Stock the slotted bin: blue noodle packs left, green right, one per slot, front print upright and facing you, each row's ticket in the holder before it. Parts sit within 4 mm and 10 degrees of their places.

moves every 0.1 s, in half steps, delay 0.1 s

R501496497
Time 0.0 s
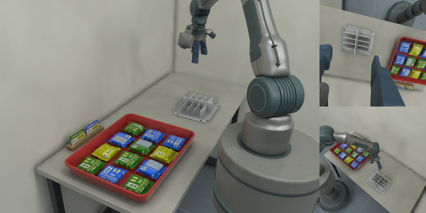C528 R549610581500600500446500416090e574507497

E502510
E508534
E514564
E519585
E518584
E513562
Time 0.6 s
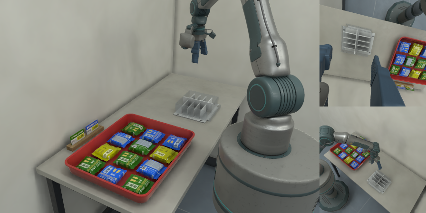C528 R548610581500600500446500416090e574507497

hold
hold
hold
hold
hold
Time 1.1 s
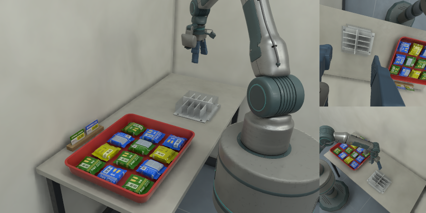C528 R548610581500600500446500416090e574507497

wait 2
B499507500
B498522500
R499496491 B497536500
B497541500
B497536500
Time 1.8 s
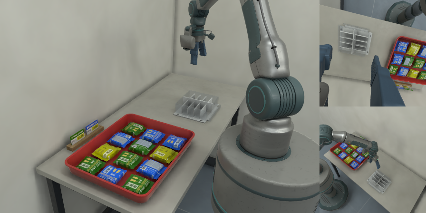C528 R542610569500600500446500416090e568507486

B498521500
hold
hold
hold
hold
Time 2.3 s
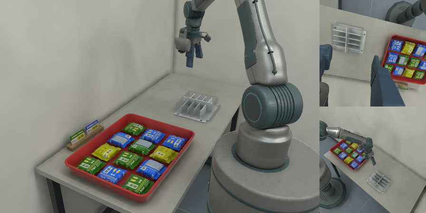C528 R541611566500600500446500416090e566508482

hold
hold
hold
hold
R501502497
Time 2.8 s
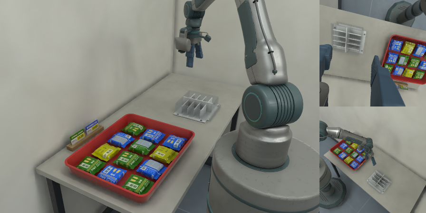C528 R540610565500600500446500416090e566507482

R500514496e498520504
R500528496e499536503
R501542494e498548504
R501550497e497550507
R501552497e497550507
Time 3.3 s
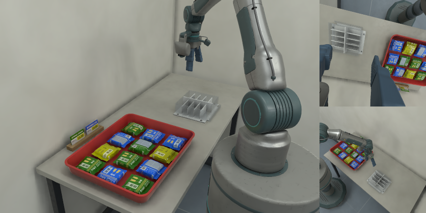C528 R540618565500600500446500416090e565515482

R501546497e499548506
R502538496e499546503
R502538496e499546503
R501540497e498548504
R501540497e498548504
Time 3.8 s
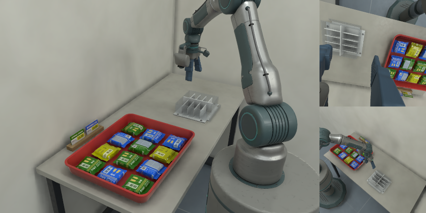C528 R541630565500600500446500416090e565527482

R501542497e498548504
R501538497e499546503
R501530497e500544500
R501514497e500530500
hold
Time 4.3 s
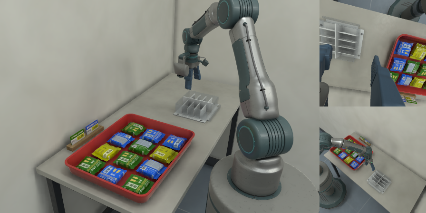C528 R540640565500600500446500416090e566537482

hold
hold
hold
R500500496500500500460
R491500494500500500460
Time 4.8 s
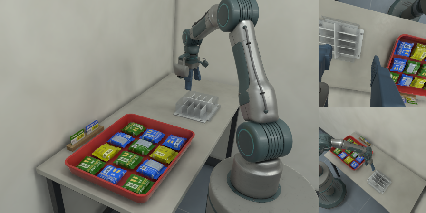C528 R540640565500600500446500416090e566537482

R477500491500498500460
R445504481501492502460
R415510471501484502465
R390516462503470501500
R380518458504454502500
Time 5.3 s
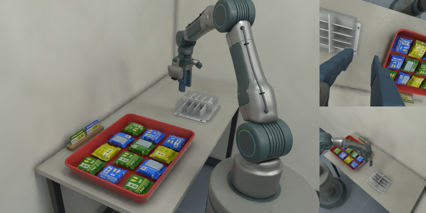C528 R527642561499600501453500412038e558538480

R376518456503442505500
R379518456504436505500
R378518457505432505500
R375520458505430505500
R374520461506430504500
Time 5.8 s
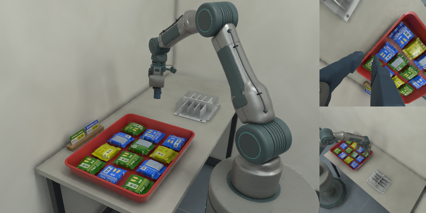C528 R495648551496600503505503400026e544542478

R373520464507432505500
R372520466507432504500
R375520469507432505500
R373520470509432505500
R373520471509436504500
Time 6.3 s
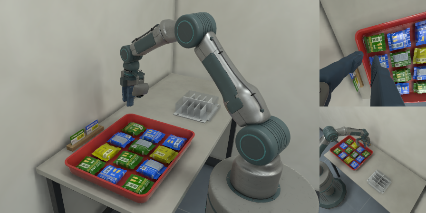C528 R462654542491600505562509422026e527553477

R373522473509444502500
R377526477507456502500
R391534489504474502500
R415540498502488503500
R450534505
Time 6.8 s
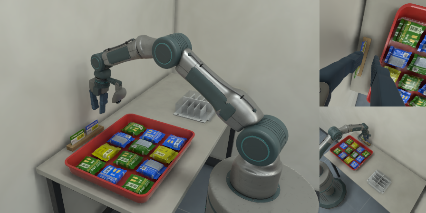C528 R431661537489599506587513453026e510574478

R478520505
R496506505
hold
hold
hold
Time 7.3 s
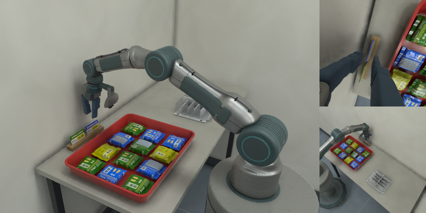C528 R426666538487599506587514453026e508578479

hold
hold
R503494496
hold
hold
R504498498
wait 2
R498524501
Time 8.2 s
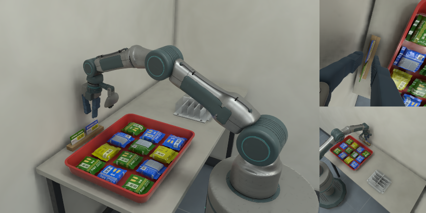C528 R426665538487599506587514453026e508578479

R494552506503502501500
R492574506
R491570505500502500500
R496552502
R498528501
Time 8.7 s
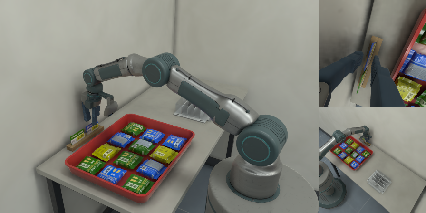C528 R424680540488599507587514452026e505589481

R502506499
hold
hold
hold
R502498499500500500474
hold
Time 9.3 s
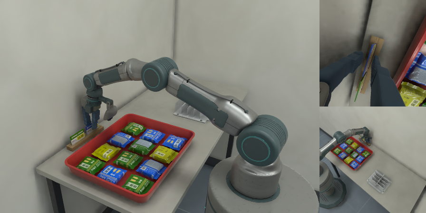C528 R423683540488599507587514452026e505589481

hold
hold
hold
hold
R503492496
R503486496
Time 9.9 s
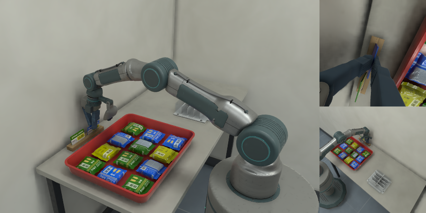C528 R423682540488599507587514452002e505589481

R510466497
R524440498500502500500
R553424505
R591428516498504497500
R619446527494502494500
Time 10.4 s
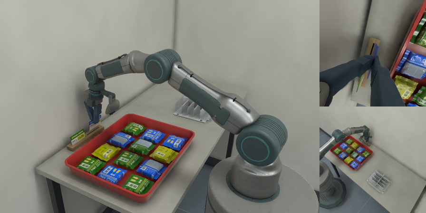C528 R431671541487599507586515451002e512574480

R632462533492500493500
R634472536493496495500
R635476538495494496500
R635476537496492497500
R635476536497494499500
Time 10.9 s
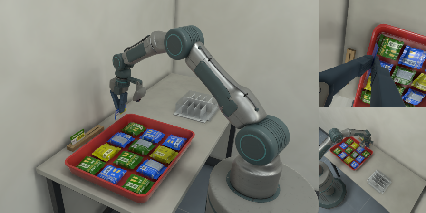C528 R467662551490600502588509453002e530557484

R634476536498494501500
R633478535499494503500
R631482535
R633486536501498502500
R632494535502498504500
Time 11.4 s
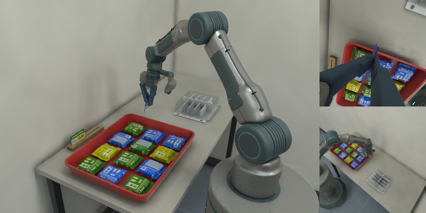C528 R499658560488599501589511457002e549547487

R633500534504498503500
R633506535504498503500
R633508536505498502500
R633510536505498502500
R632510535507500501500
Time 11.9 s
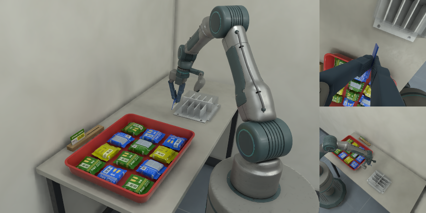C528 R533659570484599503590516459002e566544490

R632512536507500501500
R634512535509502500500
R634514535509504500500
R632516535508508499500
R611530531504510498500
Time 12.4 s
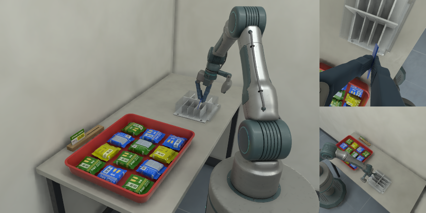C528 R568663579482598510589520459002e583547495

R576550524499510498500
R537552515497506499500
R510536506497502499500
R500514500
R498504496
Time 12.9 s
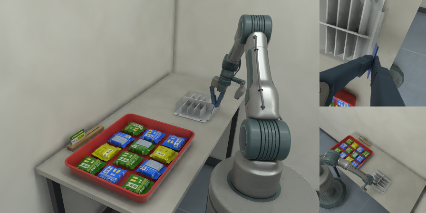C528 R582674585483598509587519454002e588554502

hold
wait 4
R500496496
hold
hold
hold
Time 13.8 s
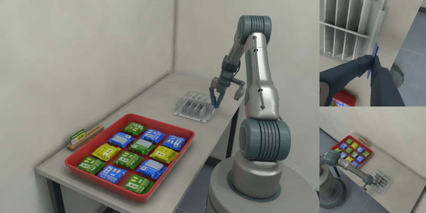C528 R581674584483598509587519454002e587554502

R499498498
R499502498
R501504497499500503500
R501506497
R504508498502500504500
R502508499
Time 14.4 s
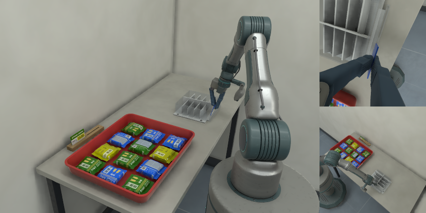C528 R581676584482598509586520454002e588555503

R501508497501500502500
R499506498
R499506498
R499506498
R498508496
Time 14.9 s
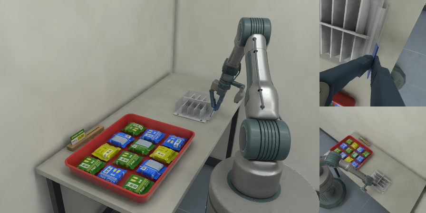C528 R581679585481598510586521454002e588556504

R499506498
R499504498
R501504497
R501504497
R501504497
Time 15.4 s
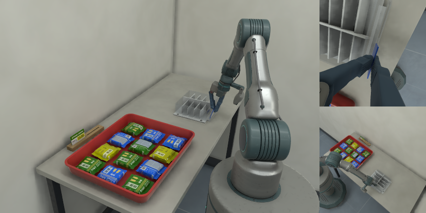C528 R581681585481598510586521454002e588558505

R499504498
hold
hold
hold
R501496497501500502510
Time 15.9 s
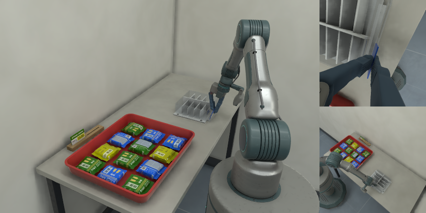C528 R581682585481598510586521454002e588558505

hold
R501496497500500500500
hold
hold
R494498501500500500496
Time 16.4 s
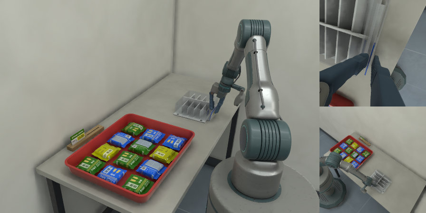C528 R582682584481598509586521454012e589558505

hold
hold
R504488495
R510476493
R511458492
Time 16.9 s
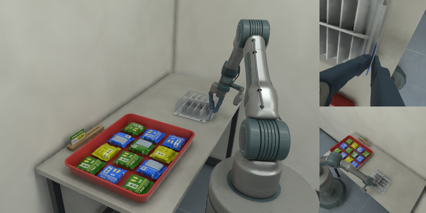C528 R581680584481598509586521454006e588557504

R506448490
R483442484
R451442476
R415458464
R391476452
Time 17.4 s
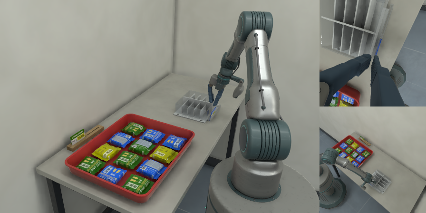C528 R573667580481598510586521454006e584548496

R380490444499500498500
R378490445
R380492446499500498500
R380492446499500498500
R379492444497500499500
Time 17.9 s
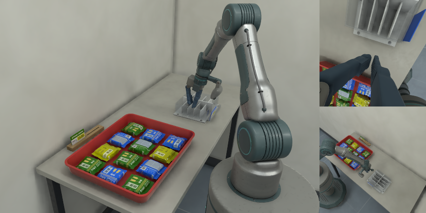C528 R541666566483598509586519453006e568542488

R379492445497500499500
R379492445497500499500
R377492446499500498500
R377492446499500498500
R380492447
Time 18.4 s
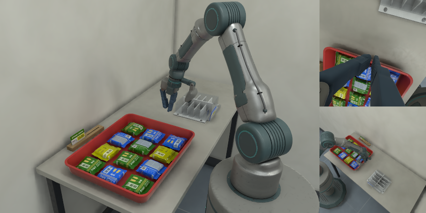C528 R509664553486599508587516453006e553541481

R380492447497500499500
R379492445
R377492446499500498500
R379492445
R377492446
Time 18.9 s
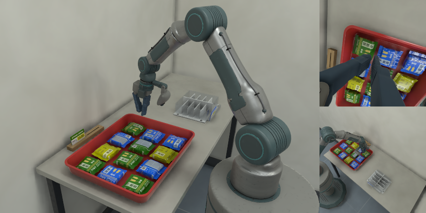C528 R477663539488599507587514452006e537545476

R379494445498500501500
R380494447
R380494447
R379494446
R377494447
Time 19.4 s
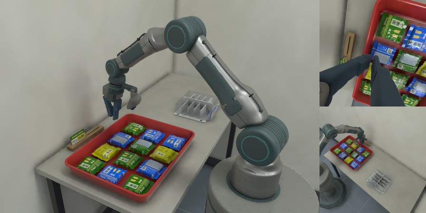C528 R446662526488599506587513452006e521554470

R376496449
R381502454
R395518467
R413530484
R447528499
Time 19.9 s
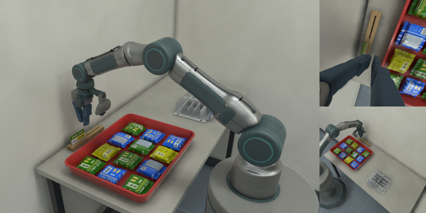C528 R417665516489599506587513452006e504573468

R477518504
R497506504
hold
R503498501
hold
hold
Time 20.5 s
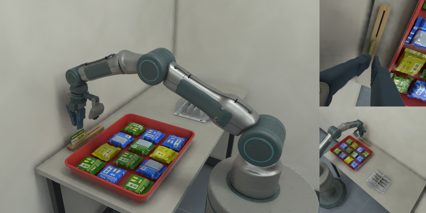C528 R413668517488599506587514452006e502577468

hold
R504498500
R505498502
hold
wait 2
R502504499500502500520
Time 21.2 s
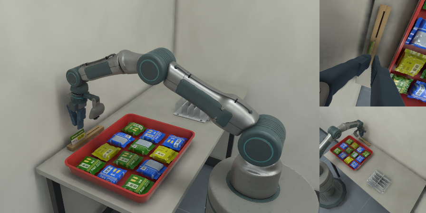C528 R414668517488599506587514452006e502577468

R500510500
R496518500
R496524500502500499500
R497530502
R497532502
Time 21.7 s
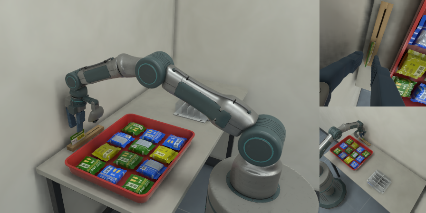C528 R412674517488599507586514451026e500582469

R498532501
R498530501501500502500
R500524500
R500516500
hold
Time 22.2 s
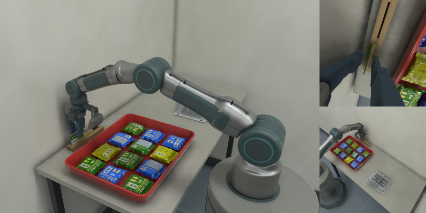C528 R411681518488599507586514451026e498586470

hold
R503498501
hold
R502498499500500500474
hold
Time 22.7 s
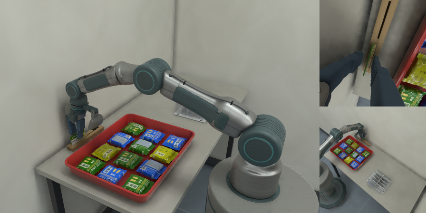C528 R411682518488599507586514451025e498587470

R503496498
hold
hold
R503490498
R506480499
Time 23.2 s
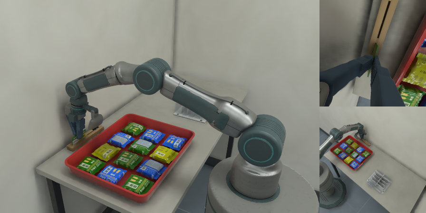C528 R411681518488599507586514451002e498586470

R516452500
R533428507
R566420523
R598432539
R618450551498500501500
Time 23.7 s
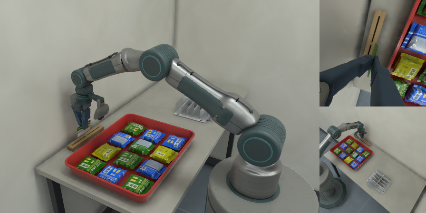C528 R423666522487599508586515452002e508569470

R625462556
R626468558501500502500
R623468557
R625468556503500501500
R623470557
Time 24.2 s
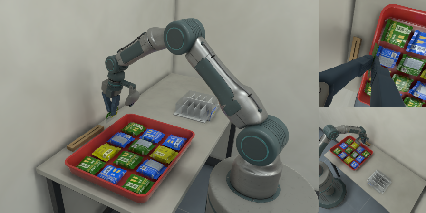C528 R455658537485599508586517452002e527551474

R623468557501500502500
R623468557
R623468557501500502500
R623470558
R623474558503498501500
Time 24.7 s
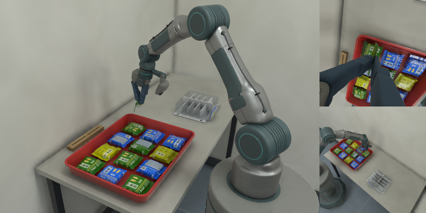C528 R487651553483598509586519452002e546542478

R623480558
R624488556503500501500
R623498556
R625510555501500502500
R624518556
